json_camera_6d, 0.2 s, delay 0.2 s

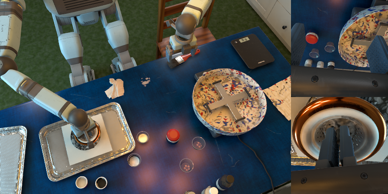R -273 168 1167, 1 47 88, -80 54 -28, 7. L 148 -181 1053, 1 47 88, 95 -27 14, 94. Camera 1160, -1 -47 -88
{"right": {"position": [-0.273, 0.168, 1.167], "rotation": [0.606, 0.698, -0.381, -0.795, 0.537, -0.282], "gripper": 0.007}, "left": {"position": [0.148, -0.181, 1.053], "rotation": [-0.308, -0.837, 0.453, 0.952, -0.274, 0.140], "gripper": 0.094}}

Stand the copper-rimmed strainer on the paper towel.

{"right": {"position": [-0.257, 0.118, 1.152], "rotation": [0.607, 0.697, -0.383, -0.795, 0.537, -0.283], "gripper": 0.005}, "left": {"position": [0.148, -0.181, 1.053], "rotation": [-0.308, -0.836, 0.454, 0.952, -0.274, 0.141], "gripper": 0.094}}
